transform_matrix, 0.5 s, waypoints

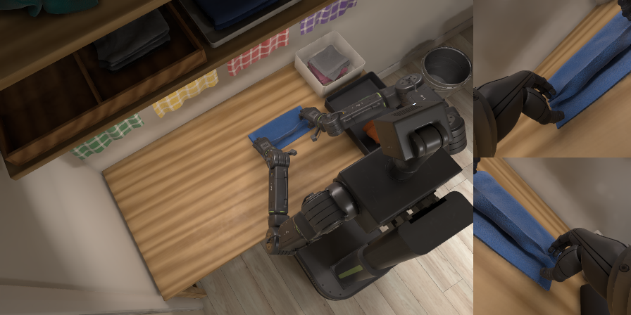R 486 -56 829, 18 2 -98, 98 9 18, 33, tips 13 17 104, 17 62 105, 3 63 105, -11 63 102, -23 65 92. L 477 154 829, 17 0 -98, -98 5 -17, 35, tips 12 -16 105, 18 -63 105, 4 -63 105, -11 -64 102, -23 -65 92. Base. Camera -57 449 2288, 36 -11 -93, -51 -85 -10
right matrix: -0.091 0.980 0.176 0.486 0.996 0.089 0.020 -0.056 0.004 0.177 -0.984 0.829; gripper: 0.033; thumb: 0.013 0.017 0.104; index: 0.017 0.062 0.105; middle: 0.003 0.063 0.105; ring: -0.011 0.063 0.102; little: -0.023 0.065 0.092
left matrix: -0.050 -0.984 0.173 0.477 -0.999 0.050 -0.004 0.154 -0.005 -0.173 -0.985 0.829; gripper: 0.035; thumb: 0.012 -0.016 0.105; index: 0.018 -0.063 0.105; middle: 0.004 -0.063 0.105; ring: -0.011 -0.064 0.102; little: -0.023 -0.065 0.092
base: 0.000 0.000 0.000

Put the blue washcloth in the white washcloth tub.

right matrix: -0.091 0.980 0.176 0.479 0.996 0.089 0.019 -0.057 0.003 0.177 -0.984 0.830; gripper: 0.056; thumb: 0.013 0.005 0.105; index: 0.017 0.073 0.105; middle: 0.003 0.074 0.105; ring: -0.011 0.074 0.102; little: -0.022 0.074 0.092
left matrix: -0.050 -0.984 0.173 0.469 -0.999 0.050 -0.004 0.155 -0.005 -0.172 -0.985 0.830; gripper: 0.056; thumb: 0.012 -0.005 0.105; index: 0.018 -0.074 0.105; middle: 0.004 -0.074 0.105; ring: -0.011 -0.074 0.103; little: -0.022 -0.073 0.093
